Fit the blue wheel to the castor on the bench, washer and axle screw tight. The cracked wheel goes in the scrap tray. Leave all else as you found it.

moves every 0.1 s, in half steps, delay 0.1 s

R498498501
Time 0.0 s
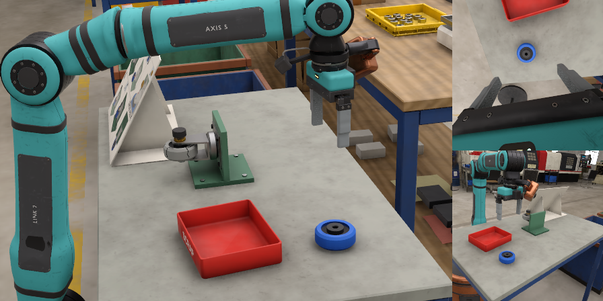C523 R540634577500600500473500596110

E491499
E467498
E433496
E399494
E373493
E361492
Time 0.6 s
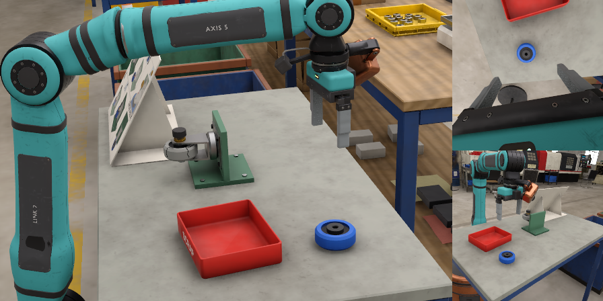C523 R540634577500600500473500596110

E365493
E385494
E418495
hold
hold
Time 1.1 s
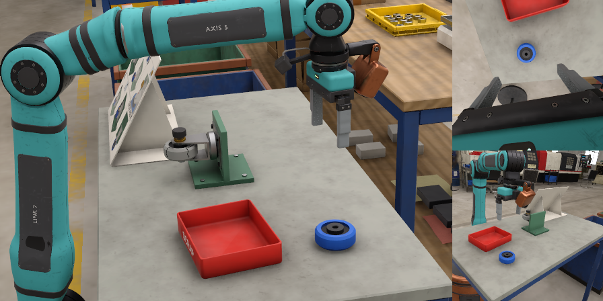C523 R540634577500600500473500596110

hold
hold
hold
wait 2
R480498519500514500460
R461500541500532500460
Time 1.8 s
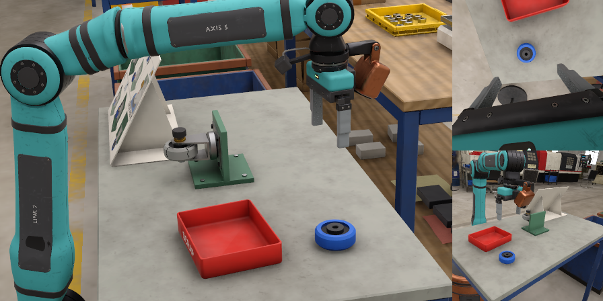C523 R540634577500600500473500596110

R436502570500554500460
R419504591500570500475
R407508602500580500500
R402508607500584500500
R402510606500586500500
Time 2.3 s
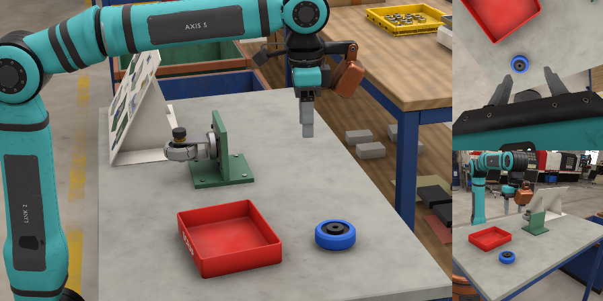C523 R526636592500600500514500599062

R402510608500586500500
R403512606500586500500
R402512606500586500500
R402514607502586499500
R403518606502586499500
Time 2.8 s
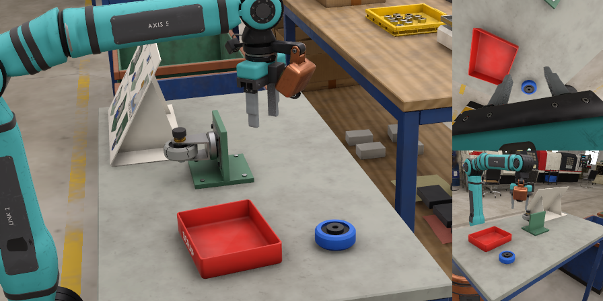C523 R507638613500600499568500573062

R402520606503584500500
R404522606502584501500
R404524607502584501500
R405524605502584501500
R403526605502584501500
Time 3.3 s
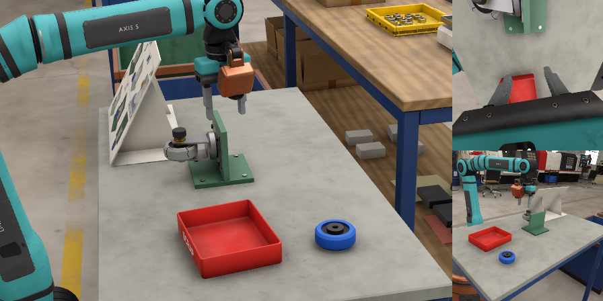C523 R488643635500600499598500522062

R404528604502584500500
R405528604502584502500
R407528601502582502500
R421522587502570502500
R436518569503554501500
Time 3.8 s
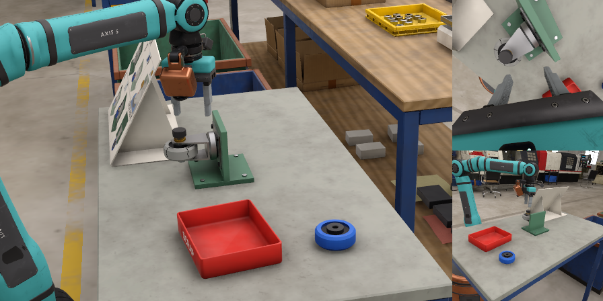C523 R469649656501600499593499464062

R461510541503532501500
R479504520501516502500
hold
hold
hold
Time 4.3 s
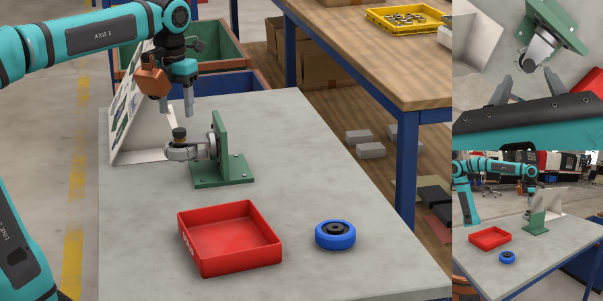C523 R462651663500600499584500446062

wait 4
R497496499
hold
hold
hold
R501520494502502499486
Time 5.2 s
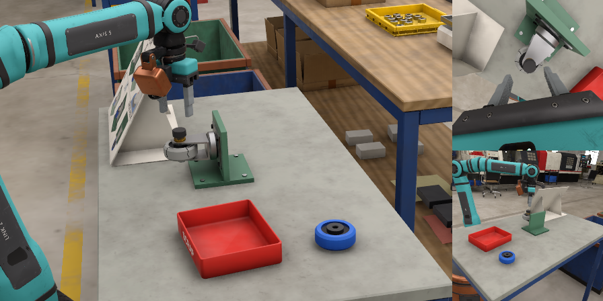C523 R462651663500600500585500447062

R503540493
R503556493
R501556494
R500552496
R498546497
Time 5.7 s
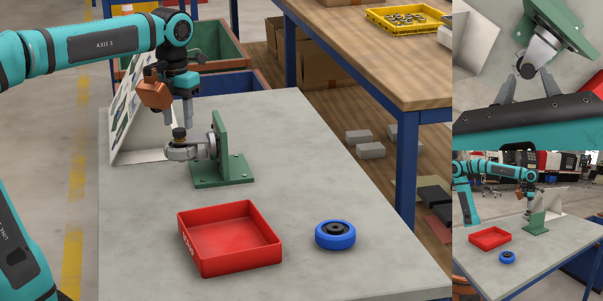C523 R463660662500600500584500446048

R499532498
hold
hold
R499498498500500500460
R497498499500500500460
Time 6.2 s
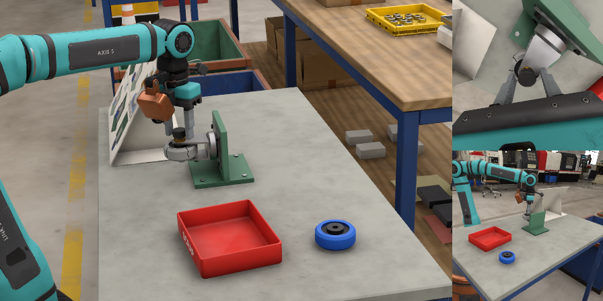C523 R463665662500600500584500446044

R497498499500500500460
R499498498500500500490
R499498498500500500490
R499498498500500500490
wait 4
R499498498500456500500
R499498498500412500500
R499498498500372500500
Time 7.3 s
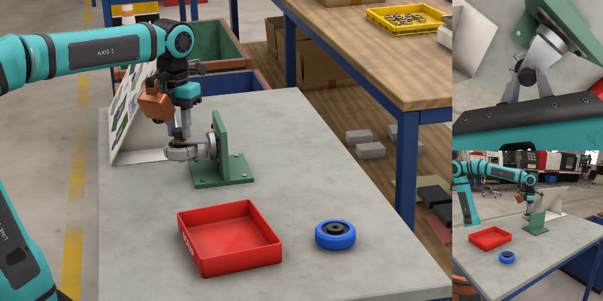C523 R463665662500600500592500462031

R499498498500360500500
R500498498500356500500
R500498498500356500500
R500498498500356500500
R498498499500356500500
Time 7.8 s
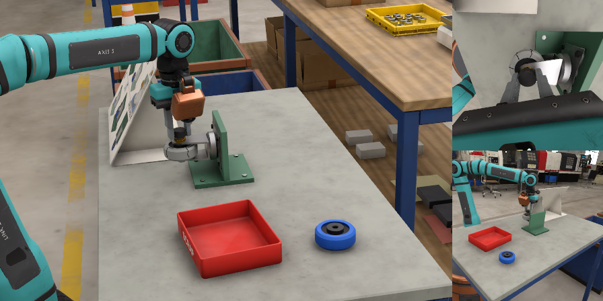C523 R463664662500600500582500557031

R498498499500356500500
R499498499500356500500
R499498498500356500500
R499498498500358500500
R500498498500358500500
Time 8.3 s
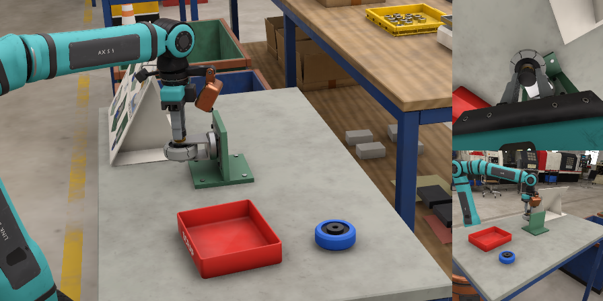C523 R463664662500600500496500600031

R498498498500358500500
R499498498500356500500
R499498497500364500500
R498498499500400500500
hold
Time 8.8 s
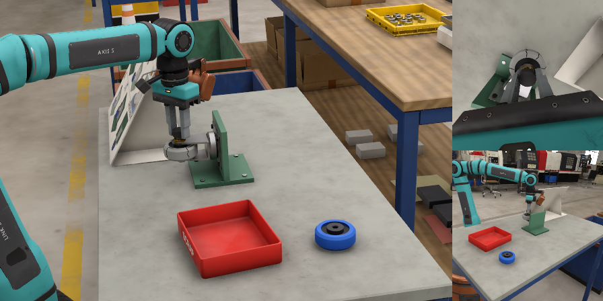C523 R463664662500600500416500554031

R499498498
hold
hold
hold
R499498498500500500510
hold
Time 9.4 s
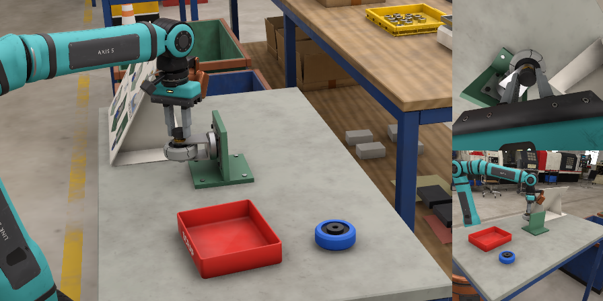C523 R463664662500600500412500547037

hold
hold
R497498499500524500500
R497498499500568500500
R497498499502608499500
R499498498502634499500
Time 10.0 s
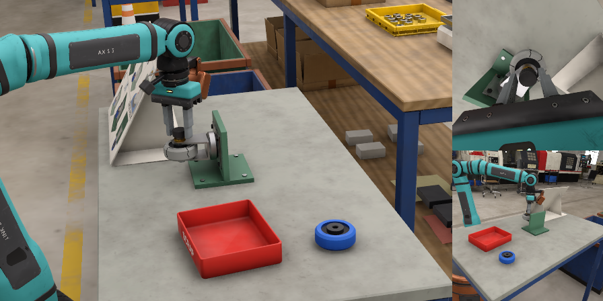C523 R463664662500600500422500563041

R499498499500640500500
R498498499500642500500
R498498499500644500500
R498498500500644500500
R498498500500644500500
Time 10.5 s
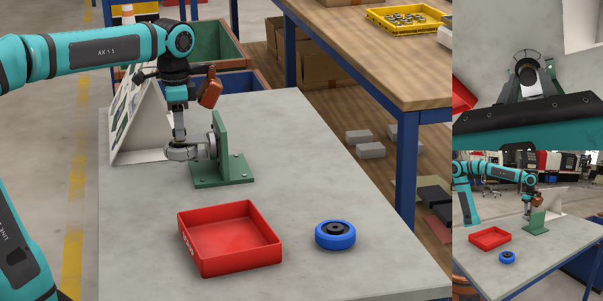C523 R463664662500600500510500600041

R498498500500642500500
R497498499500642500500
R499498498500642500500
R499498499500644500500
R498498499499644502500
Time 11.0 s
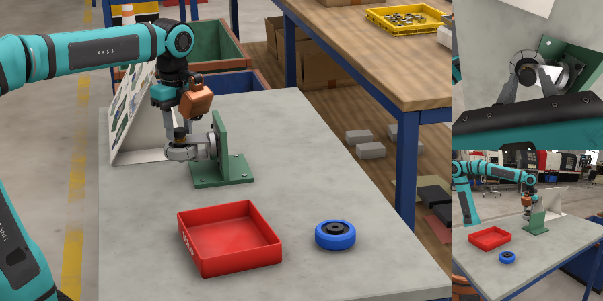C523 R463664662500600501589500545041

R498498499499644502500
R498498500500642500500
R498498500500618500500
R498498499500576500500
hold
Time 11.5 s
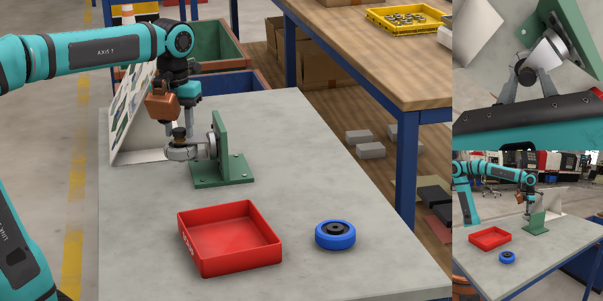C523 R463664662500600500586500449041

hold
R500498500500502500460
hold
hold
hold
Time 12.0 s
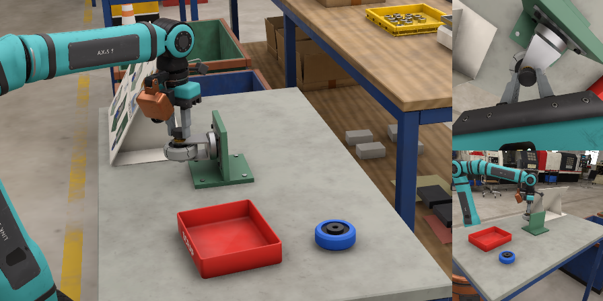C523 R463664662500600500584500445031

R499498498500474500500
R499498498500432500500
R499498498500390500500
R499498498500366500500
R499498498500358500500
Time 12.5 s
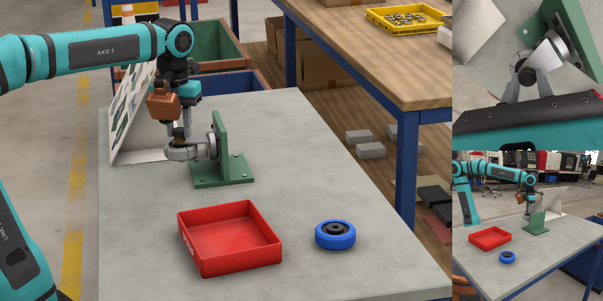C523 R463664662500600500599500490031

R500498498500358500500
R500498500500358500500
R498498499500356500500
R498498499500356500500
R498498499500356500500
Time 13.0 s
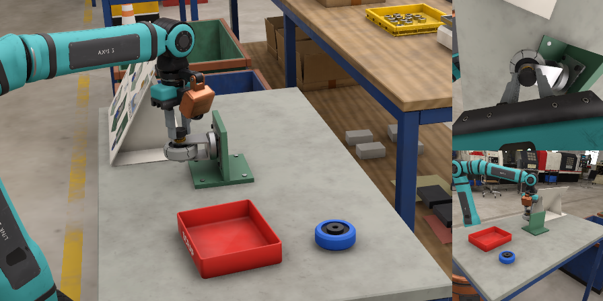C523 R463664662500600500562500579031

R499498498500356500500
R499498498500356500500
R499498498500356500500
R498498498500358500500
R498498498500358500500
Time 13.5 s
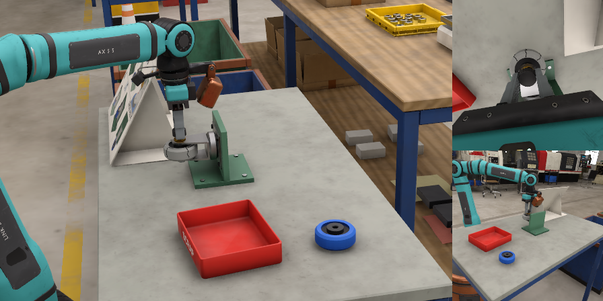C523 R463664662500600500466500594031

R499498497500358500500
R498498499500380500500
R499498499500424500500
hold
R499498498500490500500
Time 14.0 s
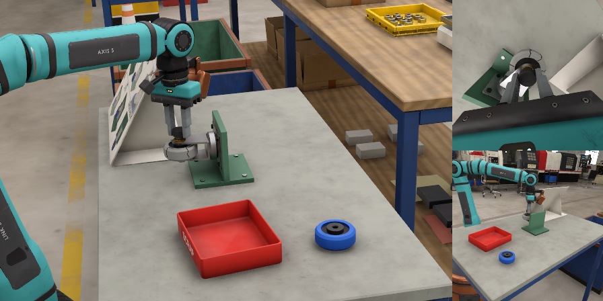C523 R463664662500600500412500548031

hold
hold
R499498498500500500510
hold
hold
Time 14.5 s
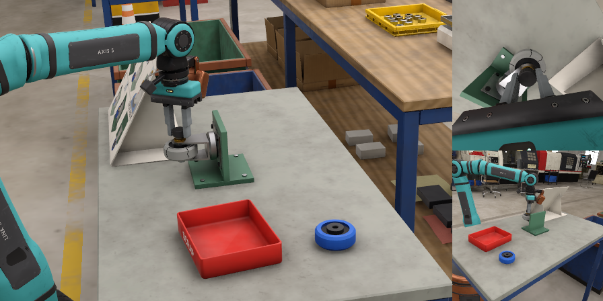C523 R463664662500600500411500546041

hold
R497498499500508500500
R497498499500546500500
R497498499500588500500
R499498498500624500500
R499498498500638500500
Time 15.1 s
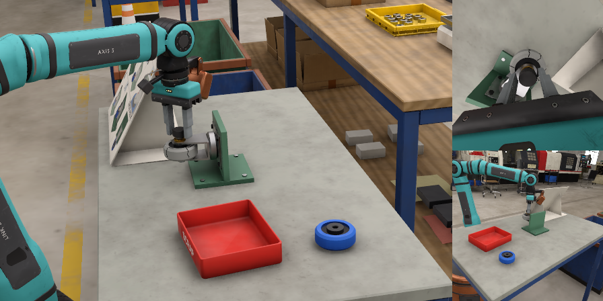C523 R463664662500600500428500569041

R498498499501642498500
R498498499501644498500
R498498499500644500500
R498498500500644500500
R498498500500642500500
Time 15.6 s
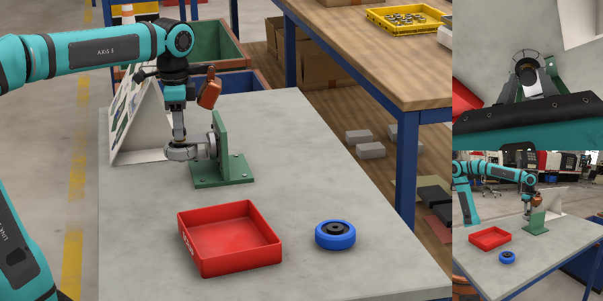C523 R463664662500600500520500598041

R497498499500642500500
R497498499500642500500
R499498498500642500500
R498498499499644502500
R498498499500644500500
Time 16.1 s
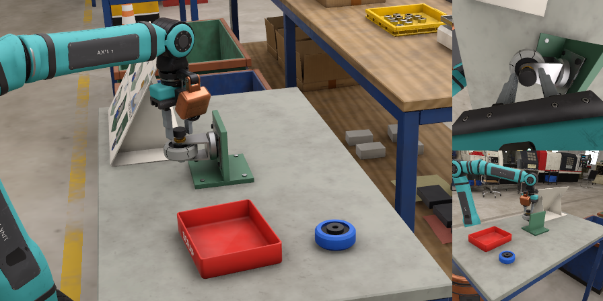C523 R463664662500600500593500536041

R498498499500644500500
R498498500500636500500
R498498500500598500500
hold
hold
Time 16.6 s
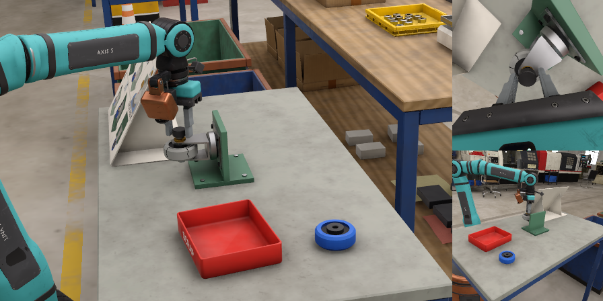C523 R463664662500600500586500449041

R499498498500504500460
hold
hold
hold
R499498498500492500500
